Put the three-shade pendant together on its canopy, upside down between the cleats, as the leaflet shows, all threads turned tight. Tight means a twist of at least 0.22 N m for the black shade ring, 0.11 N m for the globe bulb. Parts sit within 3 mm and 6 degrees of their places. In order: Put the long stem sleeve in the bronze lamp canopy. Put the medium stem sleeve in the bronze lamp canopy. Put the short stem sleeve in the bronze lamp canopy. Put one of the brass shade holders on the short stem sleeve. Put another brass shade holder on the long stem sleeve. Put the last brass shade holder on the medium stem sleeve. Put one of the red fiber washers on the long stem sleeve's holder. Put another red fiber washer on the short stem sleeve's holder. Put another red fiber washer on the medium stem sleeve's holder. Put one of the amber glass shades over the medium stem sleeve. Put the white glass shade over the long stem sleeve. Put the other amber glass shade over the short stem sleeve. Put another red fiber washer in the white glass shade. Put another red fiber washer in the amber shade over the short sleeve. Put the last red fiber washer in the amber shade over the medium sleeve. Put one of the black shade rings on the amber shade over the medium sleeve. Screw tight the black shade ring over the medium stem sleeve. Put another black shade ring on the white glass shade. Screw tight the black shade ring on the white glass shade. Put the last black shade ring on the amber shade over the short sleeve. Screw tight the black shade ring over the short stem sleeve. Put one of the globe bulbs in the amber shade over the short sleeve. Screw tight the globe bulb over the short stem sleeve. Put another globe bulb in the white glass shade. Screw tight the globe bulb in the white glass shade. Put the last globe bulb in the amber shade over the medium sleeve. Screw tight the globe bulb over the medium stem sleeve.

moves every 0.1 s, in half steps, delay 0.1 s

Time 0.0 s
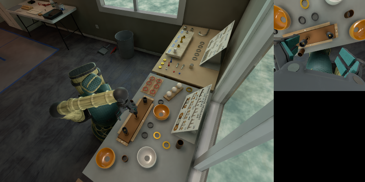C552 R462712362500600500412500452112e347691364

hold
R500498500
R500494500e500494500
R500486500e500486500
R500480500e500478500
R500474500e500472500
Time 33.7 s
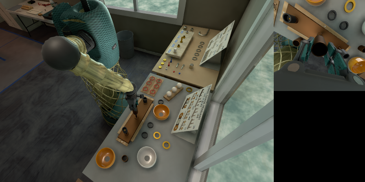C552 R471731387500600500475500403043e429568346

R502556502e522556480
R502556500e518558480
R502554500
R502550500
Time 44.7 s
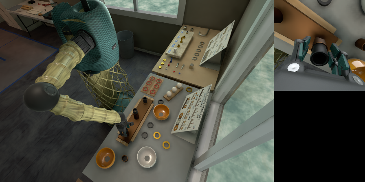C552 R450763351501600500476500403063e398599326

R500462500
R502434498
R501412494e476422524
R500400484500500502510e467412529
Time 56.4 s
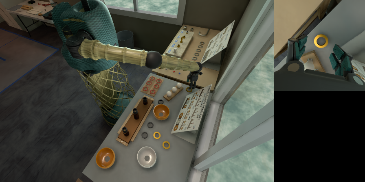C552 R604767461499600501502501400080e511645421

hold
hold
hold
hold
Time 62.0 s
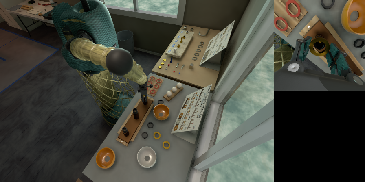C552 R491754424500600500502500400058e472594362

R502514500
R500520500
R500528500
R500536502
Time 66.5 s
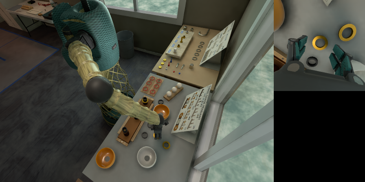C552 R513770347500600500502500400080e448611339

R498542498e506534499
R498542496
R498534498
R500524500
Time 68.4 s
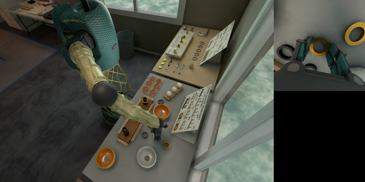C552 R513781346500600500502500400057e451620340

R489448509
R478420522500496500500e471432493
R464404535500492500500e460414494
R453396544500488502500e454404497
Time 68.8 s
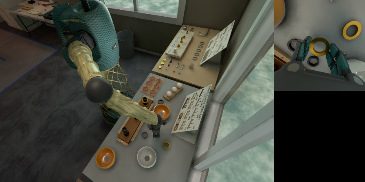C552 R509769349501600500504500400057e448611339

R447396549500484502500e450404501
R444400553500478502500e445410503
R442404557500474502500e443418504
R434412562500472502500e443424506
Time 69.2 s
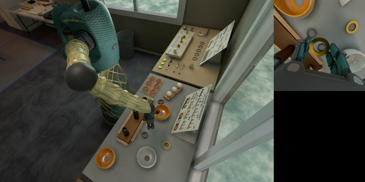C552 R498747360501600499517499402057e438590339

R427422567500468502500e445430509
R420444574500466504500e457442510
R416464580500464504500e471456511
R420490576502470502500e487480507
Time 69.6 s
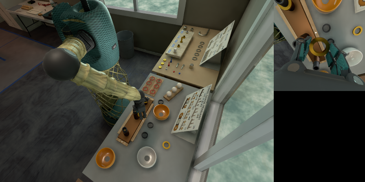C552 R482732374501600499540499408057e426575341

R431512565502478502500e500502498
R455528544
R478532522
R493522507
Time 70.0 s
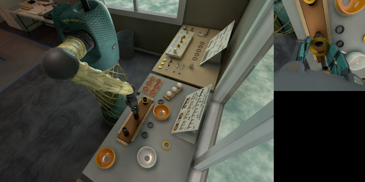C552 R470735386500600500551500414057e425574341

hold
hold
R500498502
R500500502
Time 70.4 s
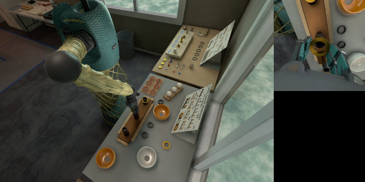C552 R469737386500600500551500414057e427577340

R504506504
R507512507
R508512505
R502512502
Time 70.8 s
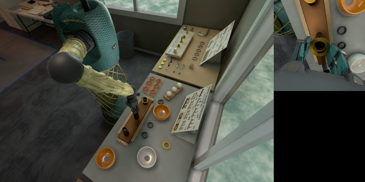C552 R470739387500600500551500414057e428578340

R500518502
R500524500
R500532502
R500538502
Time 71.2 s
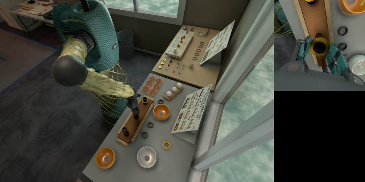C552 R470743387500600500551500414057e431582340

R500532502
R500522502
R500510502
hold
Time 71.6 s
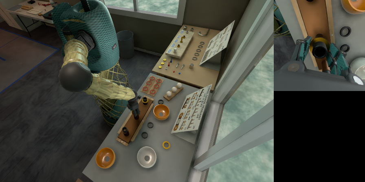C552 R470750387500600500551500414057e433588338

hold
R500500502500498500515
hold
R500500500500500500500
R500498500
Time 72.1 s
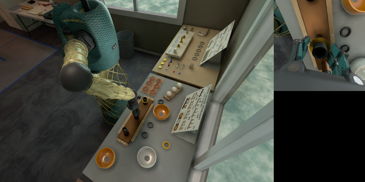C552 R470750387500600500552500415072e434589338

R500486500
R502464500
R509440491e477442514
R522420478e471420525
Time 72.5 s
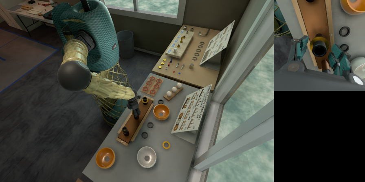C552 R471746387500600500552500414073e432585339

R542426460500500500508e479426528
R562452438e490456519
R578484423e502496502
R583512416e511530489
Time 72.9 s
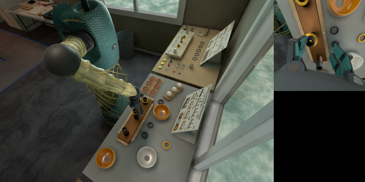C552 R479732379501600500552500414081e427572343

R583528414e518550482
R583534414e522560480
R583538416e526564482
R582542420e530568485
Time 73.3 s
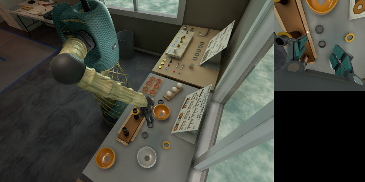C552 R497737360499600501552501414081e430581340

R580546420e531572487
R578548419e537574492
R576556421e543580496
R574564425e544584500
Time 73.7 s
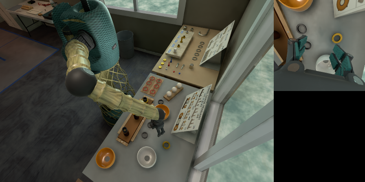C552 R514747343499600501552501414081e437597337

R565572436e544586504
R549576451e542586506
R531572469
R516556485
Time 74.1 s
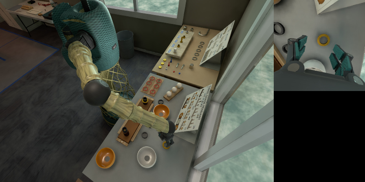C552 R528761329499600501552501414081e446615337

R506534497
hold
hold
hold
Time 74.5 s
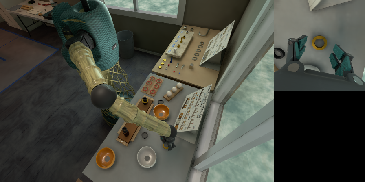C552 R530770327500600500552500414081e450623339

hold
R500516500
R498532498
R496544498
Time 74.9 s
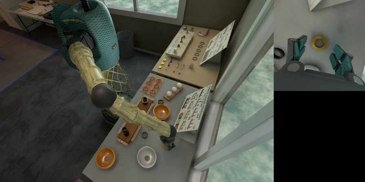C552 R530771326500600500552500414081e450623339

R498546498
R498538500
R500526502
R502510502
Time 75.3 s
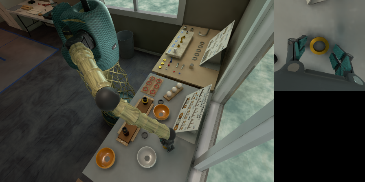C552 R529780326500600500552500414081e453630340

R500502502500500500471e496508498
hold
hold
hold
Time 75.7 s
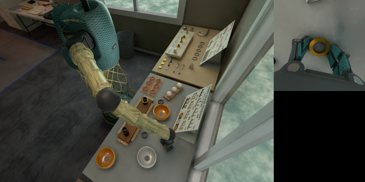C552 R529782326500600500552500414058e452632340

hold
hold
R500500502500500500490
hold
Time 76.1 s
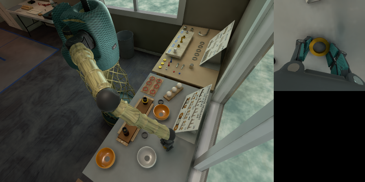C552 R529782326500600500552500414058e452632340

hold
hold
hold
R494474503
R483448506
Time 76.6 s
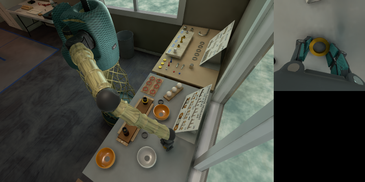C552 R529781326500600500552500414057e453632340

R459422512
R430412521500500500500e436408474
R409410527e424400474
R397420530e418408478
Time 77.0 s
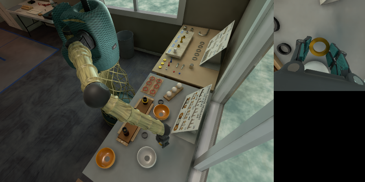C552 R518765329501600499552499414057e444616336

R394428532e417414484
R392434533e413422487
R388436533e410428491
R386438533e406432495
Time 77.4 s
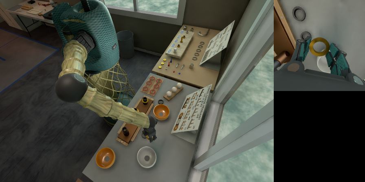C552 R496750336501600500552499414057e426597333

R384442535e402440496
R382450536e401444500
R380460536e405452505
R382476534e413464505
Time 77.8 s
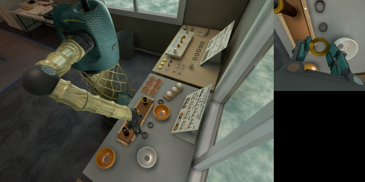C552 R471738343502600500552499414057e405583332

R394506532e436486500
R411532527e462508494
R442544516e489524491
R475540508e501528488
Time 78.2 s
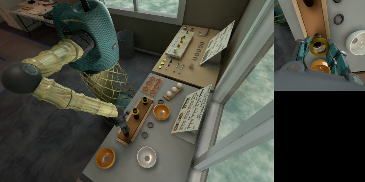C552 R450741350501600500552500414057e390579332

R494524503
hold
R500498502498500500500
hold
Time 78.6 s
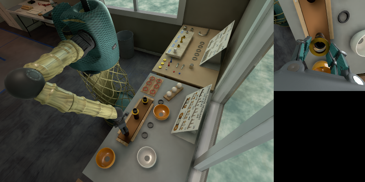C552 R448745350500600500552500414057e391583330

hold
R506504503
R508510505
R506512503
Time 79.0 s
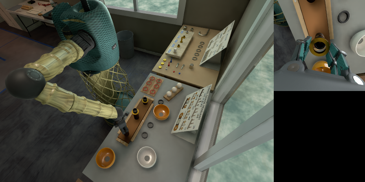C552 R449746350500600500552500414057e391584330

R502512502
R500516502
R500524502
R500532500e507532491
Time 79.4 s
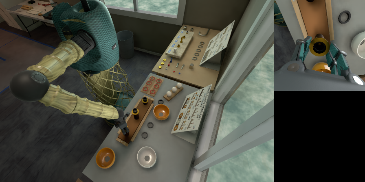C552 R449749351500600500552500414057e394586329

R502536500e503536488
R500532502
R500522502
R500510502
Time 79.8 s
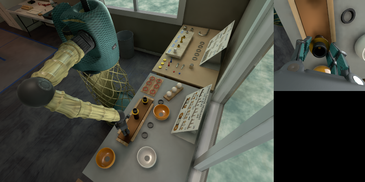C552 R449757351500600500552500414057e396593327

hold
hold
R500500500500500500515
hold
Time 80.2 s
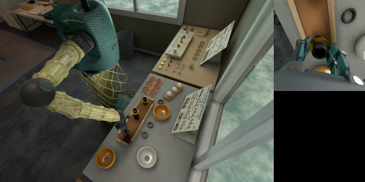C552 R449758351500600500552500414058e396594327

hold
hold
R502494502
R502472504
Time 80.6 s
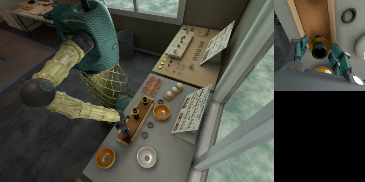C552 R449758351500600500552500414072e396595327

R503444510500500500494
R511416531e484436520
R520402556500498500500e489428527
R528412581500494500500e513436527
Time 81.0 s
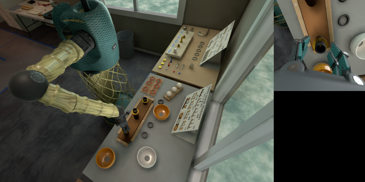C552 R451744355501600500552499414066e393586329

R536430602500490502500e542452524
R543458617500486502500e571476517
R546484625502484502500e595500514
R548502627502482500500e613516513
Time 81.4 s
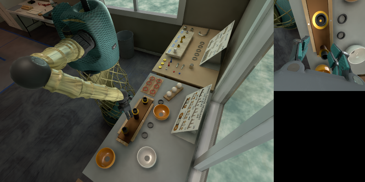C552 R459731376501600499559499419066e401575334

R547512629502482500500e627528519
R546522627502480500500e634538525
R546528627502480500500e637546534
R546532625502480498500
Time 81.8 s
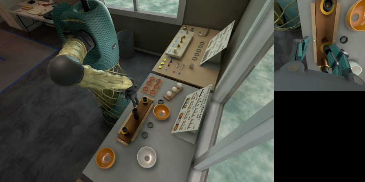C552 R469734403499600499569500428066e428580339

R546536627502480498500
R546538625502480498500
R546540625502480498500e628562569
R544544623504482498500e617568574
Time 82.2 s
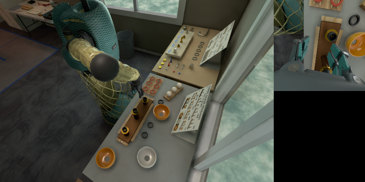C552 R479742429500600499579499439066e459591352

R544548623504484500500e612572584
R542554619502486500500
R541558615502488498500
R538564604502490498500
